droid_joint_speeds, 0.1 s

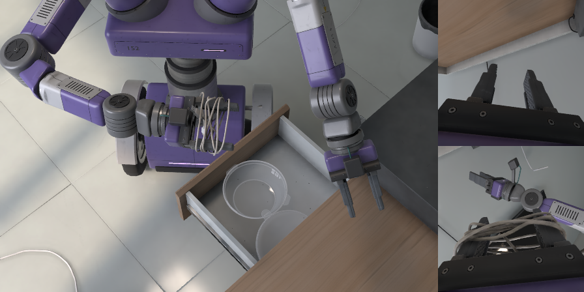R joints 34 90 82 97 -28 22 -52, 507 152 422, 11 99 5, -95 9 30, 70. L joints -8 37 -37 90 -44 4 27, 631 421 343, 67 34 -66, -20 94 28, 45. Torso joints 173. Camera 1111 191 1410, -49 -5 -87, -6 100 -3

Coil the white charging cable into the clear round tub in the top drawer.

[-0.19, -0.10, -0.18, 0.02, 0.00, -0.31, 0.15, 0.23, 0.83, -0.58, 1.02, 0.14, 0.82, 1.10, -0.63, 0.52, 0.000]
